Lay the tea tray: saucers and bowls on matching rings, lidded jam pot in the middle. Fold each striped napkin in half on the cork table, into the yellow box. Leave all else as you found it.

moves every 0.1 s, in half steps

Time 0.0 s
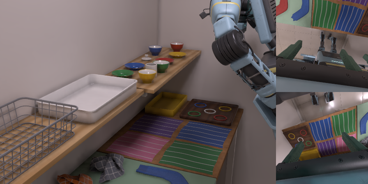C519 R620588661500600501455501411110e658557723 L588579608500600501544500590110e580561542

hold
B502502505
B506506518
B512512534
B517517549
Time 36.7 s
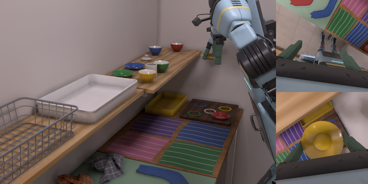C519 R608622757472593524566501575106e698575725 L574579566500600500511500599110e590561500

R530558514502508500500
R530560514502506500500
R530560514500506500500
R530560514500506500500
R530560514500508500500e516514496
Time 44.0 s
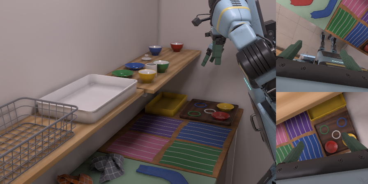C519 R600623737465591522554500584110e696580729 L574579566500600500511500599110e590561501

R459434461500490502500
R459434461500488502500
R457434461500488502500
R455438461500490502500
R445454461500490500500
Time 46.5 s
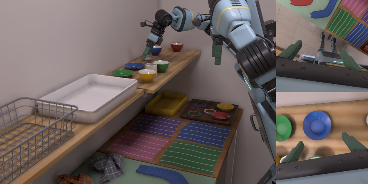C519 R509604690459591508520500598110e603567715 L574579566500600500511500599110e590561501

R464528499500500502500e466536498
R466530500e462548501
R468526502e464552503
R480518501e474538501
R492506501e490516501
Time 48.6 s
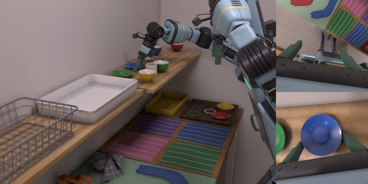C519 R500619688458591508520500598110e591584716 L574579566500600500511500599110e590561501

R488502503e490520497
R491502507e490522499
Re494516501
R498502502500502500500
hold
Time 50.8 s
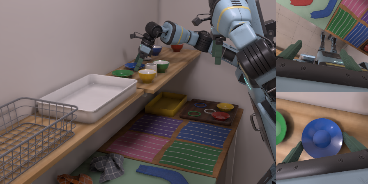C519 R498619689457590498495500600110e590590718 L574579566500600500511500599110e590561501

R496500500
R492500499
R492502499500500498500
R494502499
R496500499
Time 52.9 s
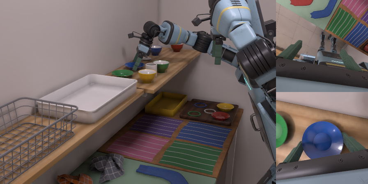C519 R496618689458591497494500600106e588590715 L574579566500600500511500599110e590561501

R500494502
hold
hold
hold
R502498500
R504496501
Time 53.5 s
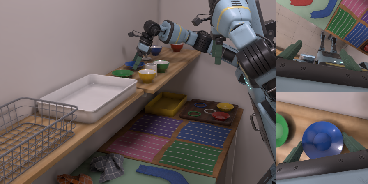C519 R496617689458591498494500600106e589590715 L574579566500600500511500599110e590561501

R511488509500502500500
R520478516
R531466522500502500500
R542460527500502500500
R546454530500504500500
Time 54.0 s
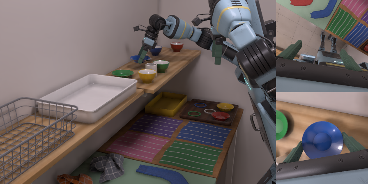C519 R504609694458591499496500600106e594587720 L574579566500600500511500599110e590561501

R546456530500504500500
R550462532500504500500
R554470531500506500500e541498535
R559474533500508500500e543504537
R561480533500508498500e542500533
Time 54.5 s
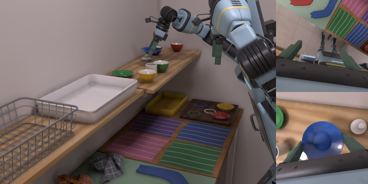C519 R519600703457590501502500600106e605584729 L574579566500600500511500599110e590561500

R563482532500508498500e544502533
R563484532500508498500
R563482532500508500500
R563484532500508500500
R563484532500508500500
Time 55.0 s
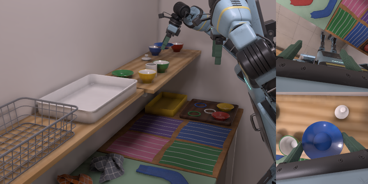C519 R536595712457590505510500599106e618585738 L574579566500600500511500599110e590561501

R563484532500510498500
R561488533500510498500e537516522
R558494531500510500500
R558500531500510500500
R558502529500510498500
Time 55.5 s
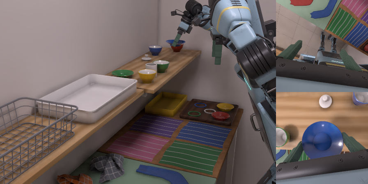C519 R553594721458590509520500598106e630589744 L574579566500600500511500599110e590561500

R556504529500510498500
R556506529500510500500
R556506529500510500500
R556506529500510500500
R556506529500510498500
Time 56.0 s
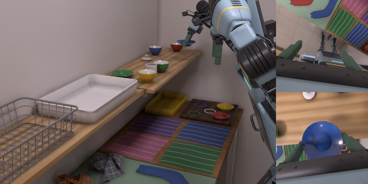C519 R568595729459590513529500596106e642595748 L574579566500600500511500599110e590561500

R554506527500510498500
R547506524500510500500
R541504521500508500500
R537502520500508500500
R528504515e524510501
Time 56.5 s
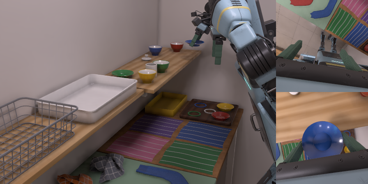C519 R580597735460590516537500593106e650602750 L574579566500600500511500599110e590561501

R519504510500504500500e520502499
R515500508e518502500
R515502508500502498500e516498498
R515502506500502498500e516502500
R515500506500504500500e516504500
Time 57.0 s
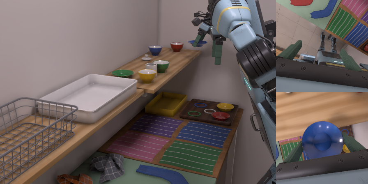C519 R585597738461591517540500592106e655602750 L574579566500600500511500599110e590561501

R515500508e518502500
R515500508500502500500e518502500
R515500506500502500500e516504500
R515502506500504500500e514500498
R515500508e518498498
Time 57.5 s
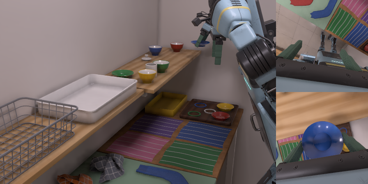C519 R589598740462591518543500590106e660603750 L574579566500600500511500599110e590561500

R517500508500502500500e518500498
R517500508500502500500e516500498
R515502508500504500500e518500498
R519504510502504500500e526500497
R524508513502506500500e545494492
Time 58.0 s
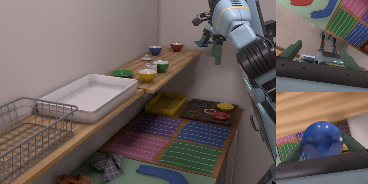C519 R594599742462591520545500589106e665604750 L574579566500600500511500599110e590561501

R528508515500506500500e561478484
R528516517500506500500e574472477
R527534519500508500500e585468467
R525550519500512500500
R520560518500512500500
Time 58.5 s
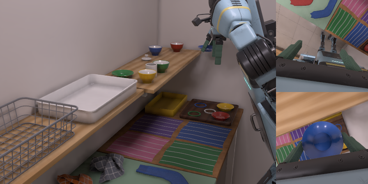C519 R601608747464591523553500585106e685597743 L574579566500600500511500599110e590561501

R514566518500512500500
R512568517500512500500
R514568516500512500500
R514568516500510500500
R514566516500510500500
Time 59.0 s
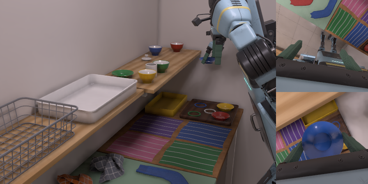C519 R605627752467591526561500579106e696598737 L574579566500600500511500599110e590561501

R514568516500512500500e523508487
R514568516500512500500
R514568516500512500500
R514568516500512500500
R514568516500510500500
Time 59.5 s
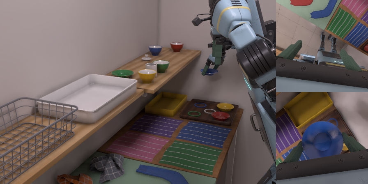C519 R608646757470591529570500571106e701598734 L574579566500600500511500599110e590561501

R514568516500510500500e506506497
R514568516500512500500e502506500
R512568515502512500500e498506502
R510568513502510500500
R507568511500508500500
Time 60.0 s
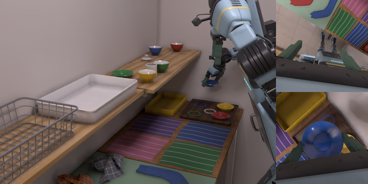C519 R611666761473590533577500564106e701600734 L574579566500600500511500599110e590561501

R510570513500508500500
R510570513500508500500
R507570511500508500500
R507570511500508500500e482520516
R507568509500508498500e482522516
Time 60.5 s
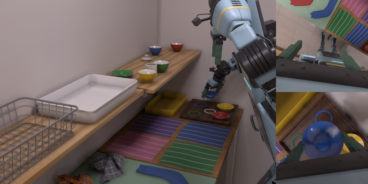C519 R613685764475590535581500558106e697603737 L574579566499600500511500599110e590561501

R507560509500508498500
R505548507500506500500
R503532506500504500500
R502516502500502500500
R502506500
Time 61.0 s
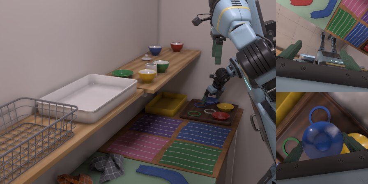C519 R614695766477591536584500555106e693606740 L574579566500600500511500599110e590561501

hold
hold
R497500504
R493502511
R485504522
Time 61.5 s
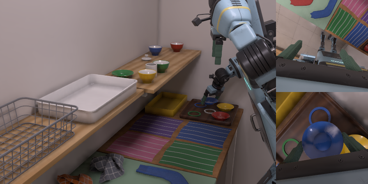C519 R613696767477591535584500555106e692606741 L574579566500600500511500599110e590561501

R478506535
R473508542
R473510544
R471510544
R473508544
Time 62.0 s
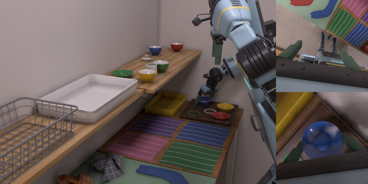C519 R606698779477591535584500555106e684609745 L574579566500600500511500599110e590561501

R476512537
R481516529
R492520515
R499522504
R500520500
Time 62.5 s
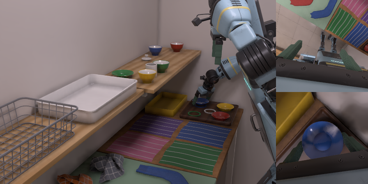C519 R603703784477591535584500555106e678611747 L574579566500600500511500599110e590561501

R500516500
R500512500
R500508500
R500506498
hold
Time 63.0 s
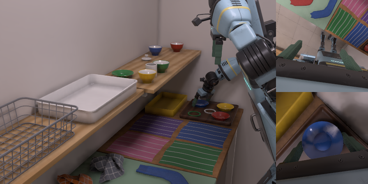C519 R603706784477591535584500555106e676612748 L574579566500600500511500599110e590561501

hold
hold
R500502500500500500510
R500500500
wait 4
R500498500
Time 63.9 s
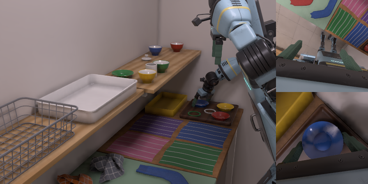C519 R603706784477591535584500555110e676612748 L574579566500600500511500599110e590561501

R500494500
R500486500
R500476500
R502470500e521498493
R503468496
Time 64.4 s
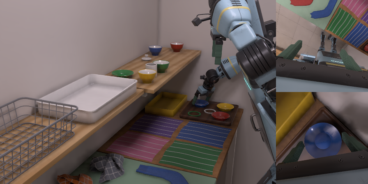C519 R603701784477591535584500555110e679611747 L574579566500600500511500599110e590561501

R510462481500498500500
R516456468500496500500
R523452459500494500500
R524450453500494500500
R526450450500494500500
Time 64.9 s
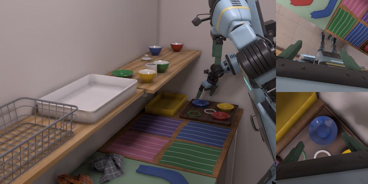C519 R608689775475590535582500558110e689606742 L574579566500600500511500599110e590561501

R526452450498494500500e547484472
R523456455498494500500e541488475
R519460461500494500500e537488475
R513474474
R506490487
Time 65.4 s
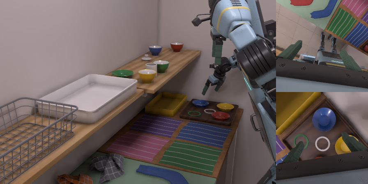C519 R614678764474590534579500562110e700602736 L574579566500600500511500599110e590561501

R502496498
hold
hold
hold
R497498494500498500500
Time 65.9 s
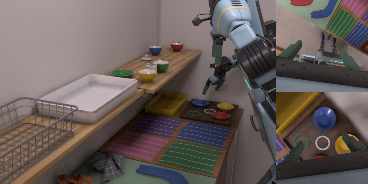C519 R614677763474591533579500562110e700602735 L574579566500600500511500599110e590561501

R494492485498496498500
R485480464495490495500
R476466440493484493500
R470458423493480491500
R467454417493478489500e472506520
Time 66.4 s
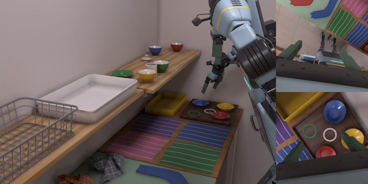C519 R608669749476594525570499572110e697601737 L574579566500600500511500599110e590561501

R467454415491478489500e463512525
R467452417491478489500e455512528
R467452417491478489500e443514531
R467454415491478489500e432520533
R467452415491478491500e421524532
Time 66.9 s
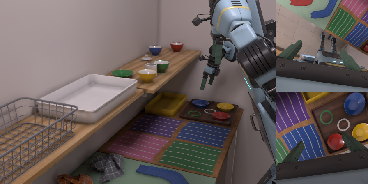C519 R599656726481597513553499585110e683605745 L574579566500600500511500599110e590561501

R467452417493478491500
R466448420495482495500
R464446422498484498500
R464444426498486502500
R464442426500488502500
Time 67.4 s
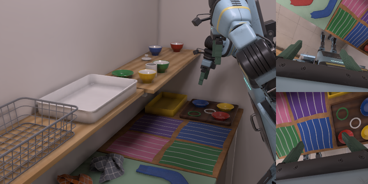C519 R589641705482598508539500592110e655612751 L574579566500600500511500599110e590561501

R464442426500490502500e366510491
R462444426500488504500e370498478
R464444426500488504500e383472466
R464444424500488504500e398450460
R464442426500488504500e420432460
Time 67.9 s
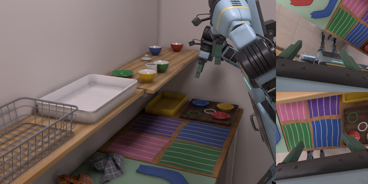C519 R579625684477597506528500596110e621608745 L574579566500600500511500599110e590561501

R464442426500488504500e434422456
R461442430500488504500e448418452 Le502498500
R457442433501488506500e462416450
R450440440501488508500e476418453
R441436449501488510500e484422452
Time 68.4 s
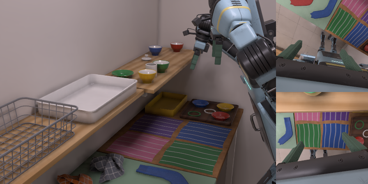C519 R567608666472596505517500598110e608585732 L574579566500600500511500599110e590561501

R436438454501488512500e480442454
R432438456500488514500e472458451
R427450463500490512500
R420460470501492510500
R411480481501494506500
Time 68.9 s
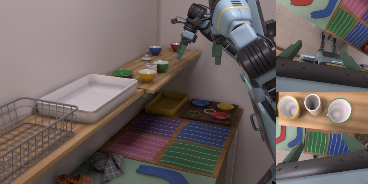C519 R547594656463593503508500600110e599575718 L574579566500600500511500599110e590561500

R404496490501496506500
R399506497501496506500
R399506499
R399506497499498504500
R399506495499498504500
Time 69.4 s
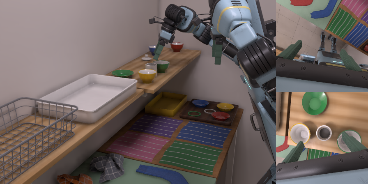C519 R519595655460592502505500600110e589577707 L574579566500600500511500599110e590561500

R401508496500498504500
R403508498501496506500
R419516498
R437524500
R454532500
